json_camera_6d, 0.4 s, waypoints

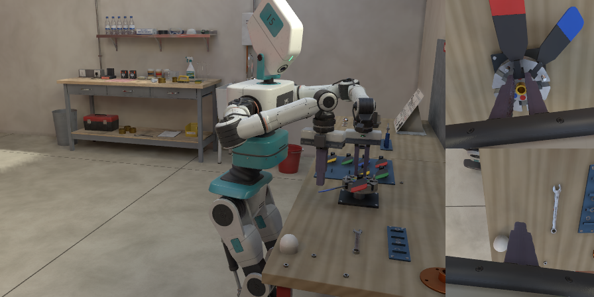R 311 104 1403, 0 97 26, 89 12 -45, 0. L 529 93 1696, 1 96 26, -95 -7 30, 20. Base. Camera 651, -1 -97 -26
{"right": {"position": [0.311, 0.104, 1.403], "rotation": [0.462, -0.232, 0.856, 0.887, 0.118, -0.447], "gripper": 0.000}, "left": {"position": [0.529, 0.093, 1.696], "rotation": [-0.310, 0.254, -0.916, -0.951, -0.071, 0.302], "gripper": 0.020}, "base": [0.000, 0.000, 0.000]}

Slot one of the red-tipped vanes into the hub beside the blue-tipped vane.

{"right": {"position": [0.311, 0.104, 1.403], "rotation": [0.462, -0.232, 0.856, 0.887, 0.117, -0.447], "gripper": 0.000}, "left": {"position": [0.531, 0.102, 1.698], "rotation": [-0.318, 0.245, -0.916, -0.948, -0.070, 0.310], "gripper": 0.000}, "base": [0.000, 0.000, 0.000]}
